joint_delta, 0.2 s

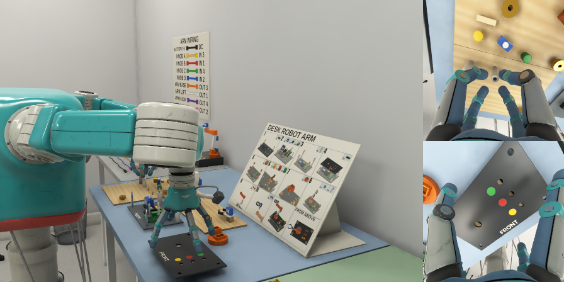R joints 69 83 -76 138 -97 75 71, 319 -301 57, 1 0 -100, -100 1 -1, 126, tips 0 -73 123, 95 0 110, 0 72 124, -96 0 109. L joints 63 71 -64 119 -95 84 31, 399 294 55, -1 0 -100, 87 -50 -1, 27, tips 0 20 123, 20 0 123, 0 -20 123, -20 0 123. Torso joints 377. Base. Camera 5 -1112 450, 42 89 -19, 90 -43 -1

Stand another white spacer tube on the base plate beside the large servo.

Rt500500500i502500498m500500500r500500500 L483491490498472484505491t500496500i497500500m500503500r504500500 B500500500
